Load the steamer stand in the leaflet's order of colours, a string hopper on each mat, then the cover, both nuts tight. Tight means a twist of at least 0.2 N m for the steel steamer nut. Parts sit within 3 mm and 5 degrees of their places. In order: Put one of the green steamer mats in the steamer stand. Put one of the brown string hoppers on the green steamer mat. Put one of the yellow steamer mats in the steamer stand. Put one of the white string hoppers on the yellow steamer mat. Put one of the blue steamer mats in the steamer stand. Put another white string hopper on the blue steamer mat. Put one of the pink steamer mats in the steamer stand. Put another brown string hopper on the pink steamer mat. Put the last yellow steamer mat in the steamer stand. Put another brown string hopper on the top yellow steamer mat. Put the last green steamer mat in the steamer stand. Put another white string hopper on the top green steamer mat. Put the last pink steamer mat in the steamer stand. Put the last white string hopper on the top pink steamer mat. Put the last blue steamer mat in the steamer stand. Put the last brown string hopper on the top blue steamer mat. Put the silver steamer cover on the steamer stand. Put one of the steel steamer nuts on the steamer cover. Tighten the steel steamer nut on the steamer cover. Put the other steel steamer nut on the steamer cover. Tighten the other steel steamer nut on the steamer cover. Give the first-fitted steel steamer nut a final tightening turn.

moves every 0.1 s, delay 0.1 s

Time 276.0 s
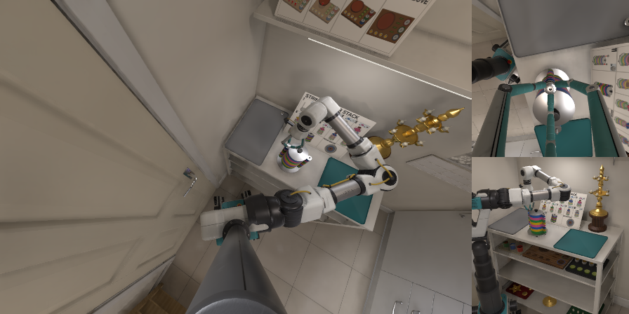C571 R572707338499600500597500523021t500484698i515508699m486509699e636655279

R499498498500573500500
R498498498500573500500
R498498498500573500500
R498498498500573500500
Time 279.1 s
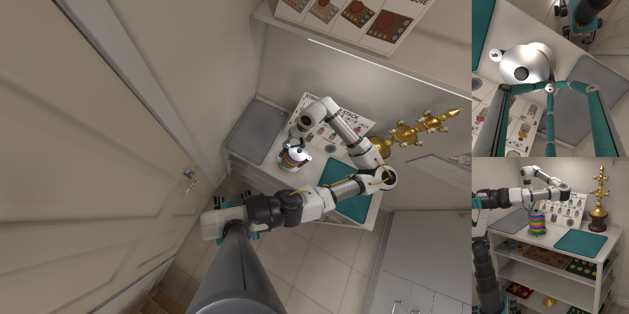C571 R573707339500600500414500552022t500483699i515509699m485509699e636655280

R499498499t500499500i501501500m499501500
Rt500498500i501501500m498501500
Rt500498500i501501500
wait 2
R499499498500496500500t500499500i501501500m498501500
R499499498500477500500t500498501
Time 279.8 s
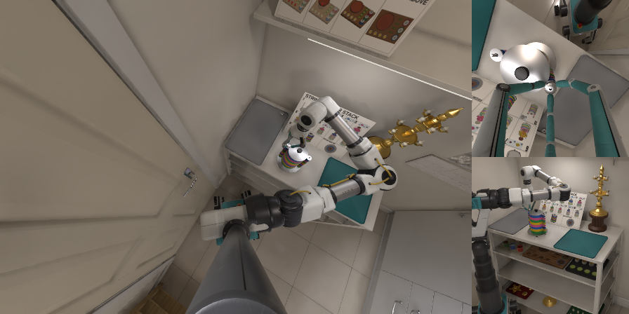C571 R573707339500600500415500552028t500480699i518510699m482510700e636655280

R499499499500456500500
R498498499500439500500i501500501
R498498499500431500500i501500500
R498498499500428500500
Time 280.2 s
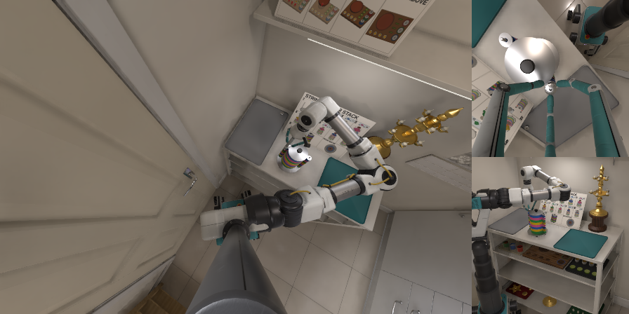C571 R573707339500600500401500516032t500478700i519511699m481511700e636655280

R499499499500427500500
R499499499500427500500
R499499499500427499500
R499499499501427500500
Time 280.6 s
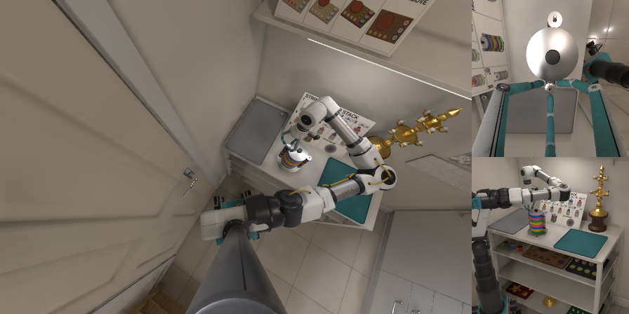C571 R573707339500600500420499440032t500478700i519511699m481511700e635655280

R498499498501427500500
R499498498500427500500
R499498498500427500500
R499498499500427500500
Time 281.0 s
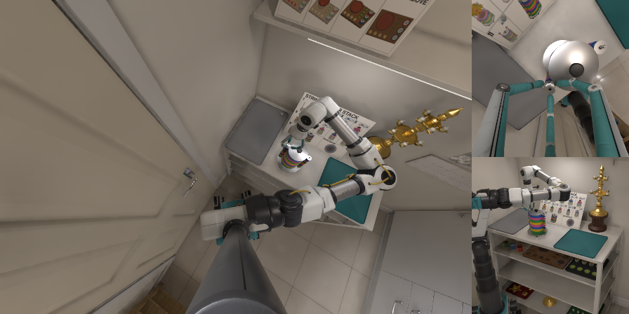C571 R573707339500600500489500401032t500478700i519511699m481511700e635655280

R498499499500427500500
R498499499500427500500
R498499499500427500500
R499498499500427500500
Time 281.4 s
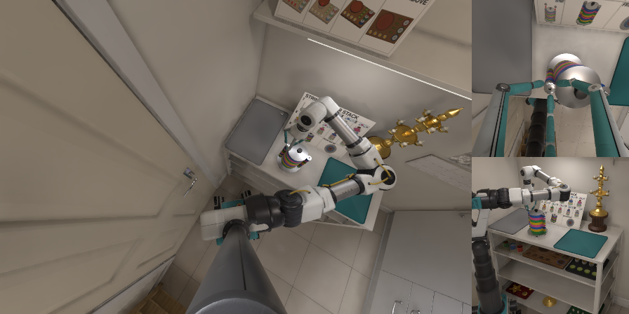C571 R573707339500600500565500424032t500478700i519511699m481511700e635656280

R499498499500427500500
R499498499500427500500
R499499499500427500500
R498499499500427500500
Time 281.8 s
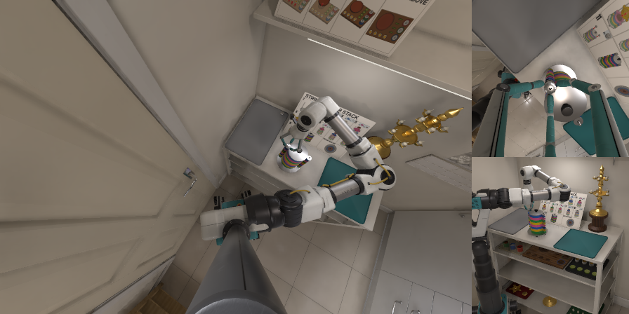C571 R573707339500600500600500495032t500478700i519511699m481511700e635656281

R498499499500427501500
R498498499500427501500
R499498499500427500500
R499498499500427500500
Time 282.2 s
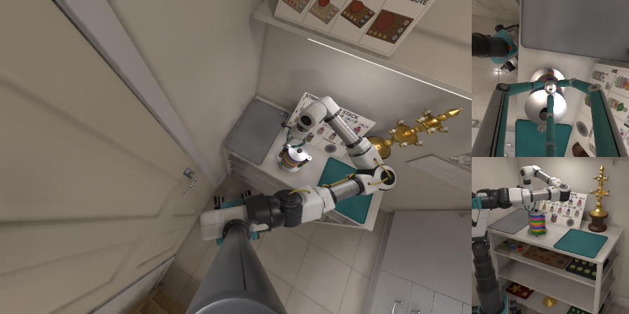C571 R573707339500600500572500569032t500478700i519511699m481511700e635656280

R499499499500426500500
R499499499500426500500
R499499499500430500500
R499499499500450500500
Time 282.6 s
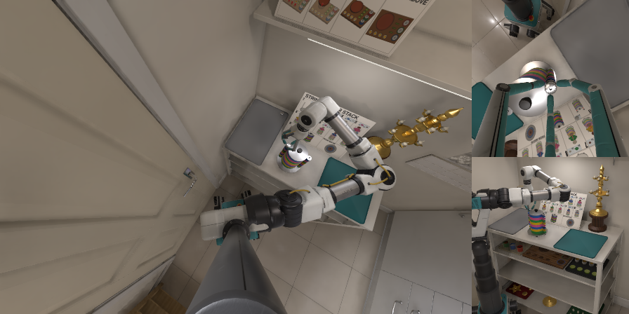C571 R573707339500600500498500600032t500478700i519511699m481511700e635656280

R498499499500472500500
hold
Rt500503500i498499500m503498500
Rt500505500i496498500m505497500
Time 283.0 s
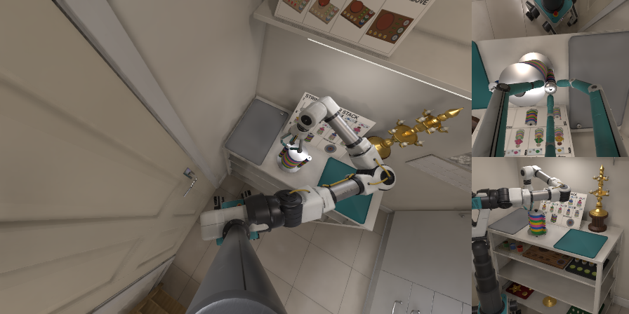C571 R573707339500600500457500590032t500478700i519511699m481511700e635656280

R499498499t500505500
Rt500503500i496498500m503498500
Rt500504499i496498499m505497498
Rt500508497i491495497m511494496
R499498499500504500500t500509496i490494496m511493495
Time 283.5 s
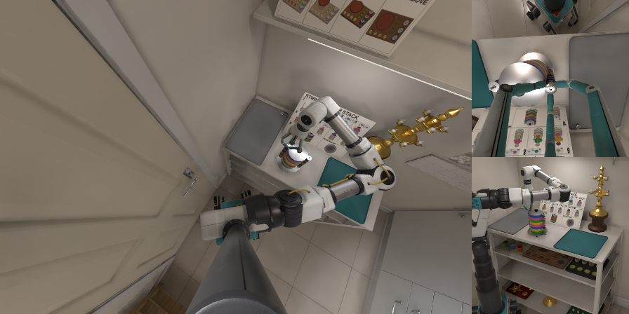C571 R573707339500600500456500590023t500482700i516509699m485509700e635656280

R498498499500522500500t500508497m510494496
R498498499500544500500m510494496
R498498499500561500500i489495496m510493496
R498498498500569500500i488496496
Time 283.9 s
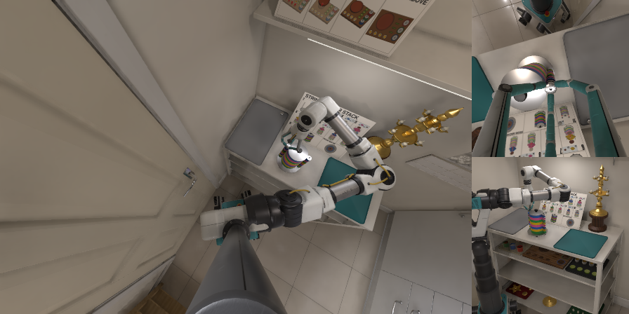C571 R573707339499600500474500597022t500483699i516507699m486509699e635656280

R499498499500572499500
R499498499500573499500
R499498499500573500500t500508498i488497496m510491496e503492495
R499498499500573500500i488498496m509491496
